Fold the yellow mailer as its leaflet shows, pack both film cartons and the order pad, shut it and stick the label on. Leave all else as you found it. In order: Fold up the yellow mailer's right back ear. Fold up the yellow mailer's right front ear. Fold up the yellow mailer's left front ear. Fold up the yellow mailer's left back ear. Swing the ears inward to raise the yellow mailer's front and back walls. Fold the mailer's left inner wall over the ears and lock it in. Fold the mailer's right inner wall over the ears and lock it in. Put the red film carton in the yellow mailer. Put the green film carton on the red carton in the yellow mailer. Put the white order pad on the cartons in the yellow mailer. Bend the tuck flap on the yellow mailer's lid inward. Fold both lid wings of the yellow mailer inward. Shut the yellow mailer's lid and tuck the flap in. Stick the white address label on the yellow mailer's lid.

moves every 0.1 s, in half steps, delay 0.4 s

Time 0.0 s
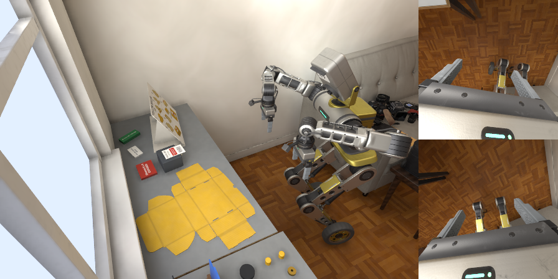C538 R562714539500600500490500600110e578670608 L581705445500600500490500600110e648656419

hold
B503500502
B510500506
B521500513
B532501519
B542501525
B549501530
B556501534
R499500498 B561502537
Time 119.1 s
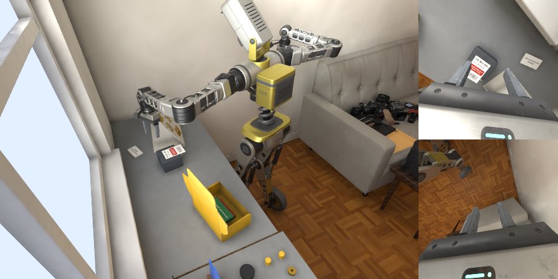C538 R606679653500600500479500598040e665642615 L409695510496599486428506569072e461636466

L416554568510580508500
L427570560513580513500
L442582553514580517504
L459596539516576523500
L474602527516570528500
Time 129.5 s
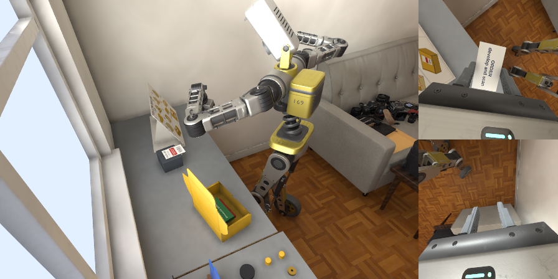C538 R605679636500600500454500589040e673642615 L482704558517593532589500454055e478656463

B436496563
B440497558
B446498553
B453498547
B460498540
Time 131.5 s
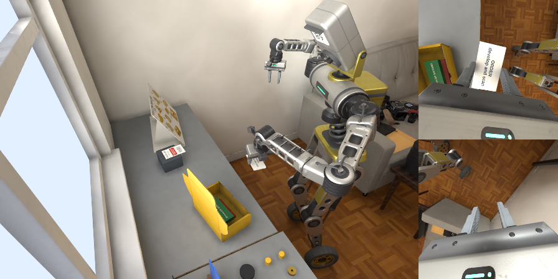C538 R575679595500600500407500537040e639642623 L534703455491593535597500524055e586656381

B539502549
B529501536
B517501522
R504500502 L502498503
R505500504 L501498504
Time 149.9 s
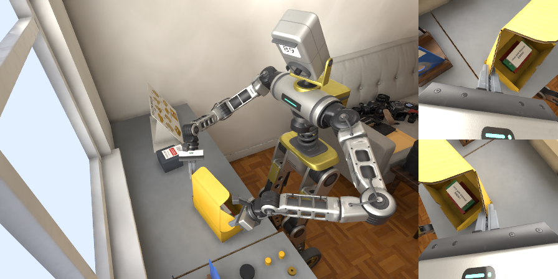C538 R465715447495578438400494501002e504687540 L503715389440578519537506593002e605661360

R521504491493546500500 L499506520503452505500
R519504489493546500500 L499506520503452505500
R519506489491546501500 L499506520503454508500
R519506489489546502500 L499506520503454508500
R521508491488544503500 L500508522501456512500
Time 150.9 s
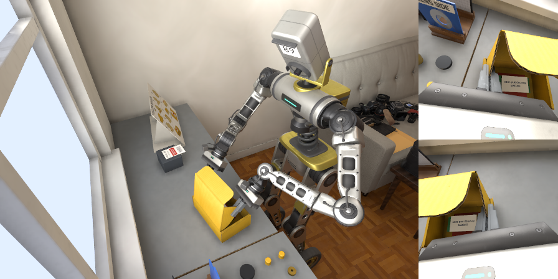C538 R475716444441568456439498579002e522704535 L505716399436567463451501587002e595680370

R514532510477498537500 L514534507475502534500e522530522
R513530508482496534500 L513530506477502530500
R509520503490496521500 L508520504485500517500
R506510501 L505508504494500506520
L517498511
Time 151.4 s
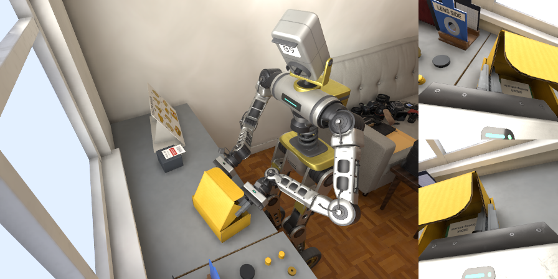C538 R480723446421535450448502585002e539711542 L508723403422534447443498582002e597691378

L532492519499500496500
L544486512500510486500
L549484498499524474500
L542482477498538461500
L532482462496548450506e553376417
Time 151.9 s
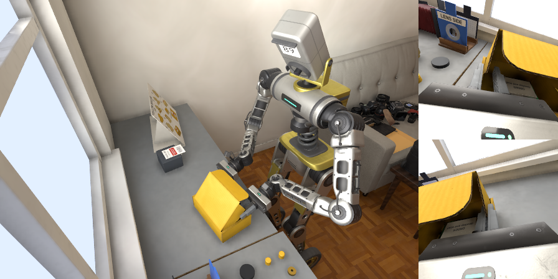C538 R481726447418520447446501584002e546713546 L512726406419520446444499583022e600695381

R497504502499502498500 L519480456494548448500
L511478466498546451505
L502474474499542455500
L495472482499538460500
L491472487498536461506
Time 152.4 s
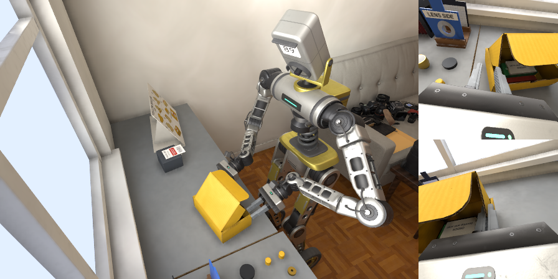C538 R482726447418520446445500584002e546713546 L523721401417547470474514595028e612678367

L489472491498536461500
L487472492498538461500
L487470494499540460506
L483466497498544453500
L477462501497548449506
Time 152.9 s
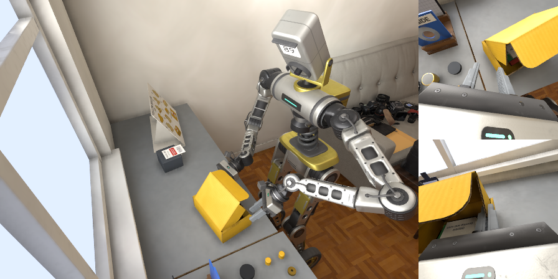C538 R482726447418520447446501584002e546713546 L523714396436576497517518597039e617655359

L468466521499550448500
L461476546498548451506
L457490569498538461500e367490546
L455502583498526472503e382494554
L453508589498520479500e391496563
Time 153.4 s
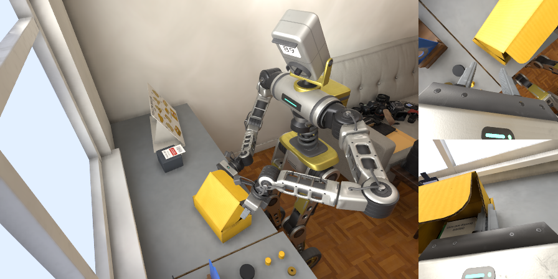C538 R482726447418520447446501584002e546713546 L517705395475596514558504581051e601649359

L452510587498518479504
L456514582498516482500
L463520575498516487500
L480534549497510495500
L496544522495504503500
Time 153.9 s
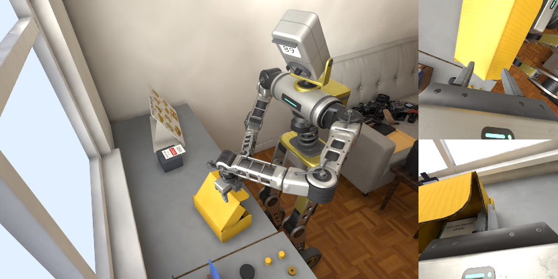C538 R482726447418520447446501584002e546713546 L505704415509598516578483561064e567646371

L497542502491500516500
L491534494485500524503
L493522493488500518500
R499502503501500497520
R510500508 L495508496
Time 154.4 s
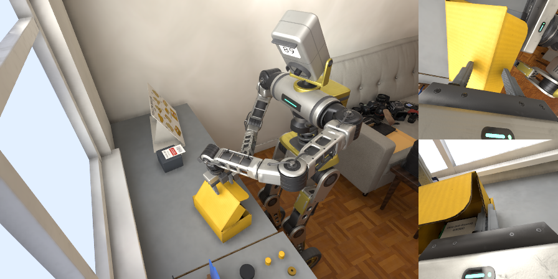C538 R482726447418520446445501584002e546713546 L499711428517598511582480554064e552650386

R524492518 L495512496
R532484534500496500500 L495516496498500504500
R531480549500490500500 L495518496496500508500
R506476559500482500500 L496518498496500508500
R479474562500476500500e453444596 L497518499494500509500
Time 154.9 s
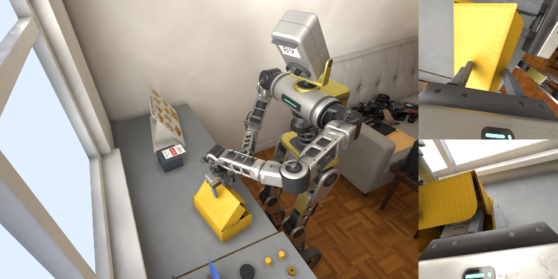C538 R483726448418521446445501584022e547713547 L498715427507600504583492555067e553651384

R467476555500478500500e450440584 L499520496494500509500
R477484537500484500500e466454557 L501520497494500509497
R486492519500492500500 L501516497496500505496
hold
hold
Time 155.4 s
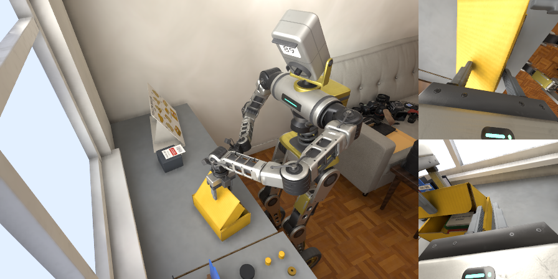C538 R485720463427521435434501575022e544706565 L497719427500600500584500555067e554652384

hold
hold
hold
R500500500 L501508497501500497503
hold
L502516499494500506497
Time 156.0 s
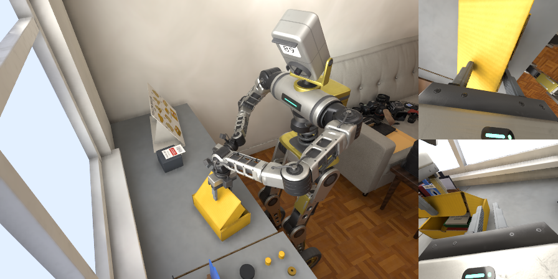C538 R483718466431521431430501571022e539699573 L497720427496600498584504555064e554653383

L506526501489498517500
L508530502486498522500
L509534503486500522500e502504499
L511534505
L512532507501500497500
